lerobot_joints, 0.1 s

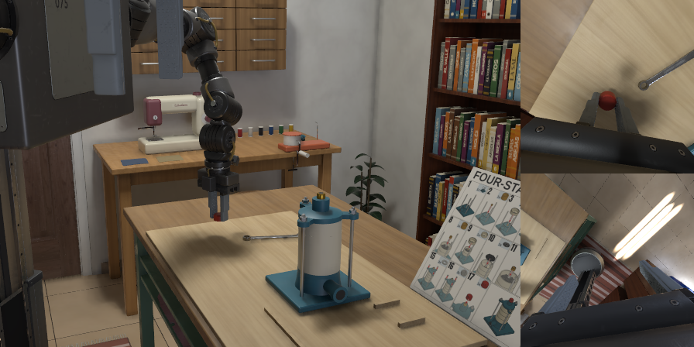R joints -19 135 29 111 -74 40 136, 424 -434 537, 0 0 -100, 0 -100 0, 110. L joints 59 88 -120 116 -31 -24 -13, 195 527 72, 1 0 -100, 88 -47 0, 29. Torso joints 928. Base. Camera 622 -879 579, -21 94 -26, 98 22 0
{"right_j1.pos": -19.3, "right_j2.pos": 135.3, "right_j3.pos": 28.6, "right_j4.pos": 111.0, "right_j5.pos": -73.9, "right_j6.pos": 39.5, "right_j7.pos": 136.1, "right_grip.pos": 100, "left_j1.pos": 59.1, "left_j2.pos": 87.7, "left_j3.pos": -120.5, "left_j4.pos": 115.7, "left_j5.pos": -31.2, "left_j6.pos": -23.6, "left_j7.pos": -13.3, "left_grip.pos": 26, "t1.pos": 928.5, "forward.pos": 0.0, "left.pos": 0.0, "turn_left.pos": 0.0}

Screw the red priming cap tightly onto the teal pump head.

{"right_j1.pos": -19.2, "right_j2.pos": 135.3, "right_j3.pos": 28.6, "right_j4.pos": 111.0, "right_j5.pos": -73.9, "right_j6.pos": 39.5, "right_j7.pos": 136.1, "right_grip.pos": 100, "left_j1.pos": 63.6, "left_j2.pos": 84.7, "left_j3.pos": -115.4, "left_j4.pos": 120.8, "left_j5.pos": -43.2, "left_j6.pos": -26.0, "left_j7.pos": 5.0, "left_grip.pos": 24, "t1.pos": 928.5, "forward.pos": -0.1, "left.pos": 0.1, "turn_left.pos": 0.0}
